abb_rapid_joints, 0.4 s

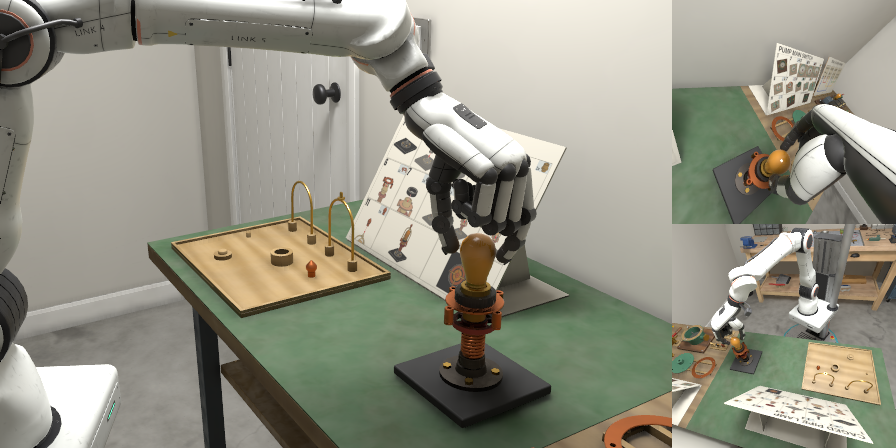R joints -5 11 85 -43 66 28, 699 -1 206, -1 1 -100, 85 -53 -1, 28, tips 20 32 176, 23 101 178, 9 63 98, -14 59 88, -30 58 79. Torso joints 364. Camera 477 -853 554, 5 94 -35, 100 -6 -1
MoveAbsJ [-5.3,10.9,85.2,-43.3,65.9,28.5], vmax, fine, tool0;
g_MoveTo 28.5;
Set_thumb [19.9,32.2,176.2];
Set_index [23.1,100.9,177.9];
Set_middle [8.9,63.0,98.1];
Set_ring [-13.8,58.5,87.7];
Set_little [-30.4,58.2,79.1];
Set_torso [363.7];

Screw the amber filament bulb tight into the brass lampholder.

MoveAbsJ [-5.3,10.9,85.2,-43.3,65.9,28.4], vmax, fine, tool0;
g_MoveTo 9.0;
Set_thumb [-3.5,46.4,176.5];
Set_index [46.3,87.3,177.5];
Set_middle [8.9,63.0,97.4];
Set_ring [-13.9,58.5,87.9];
Set_little [-30.0,58.2,79.1];
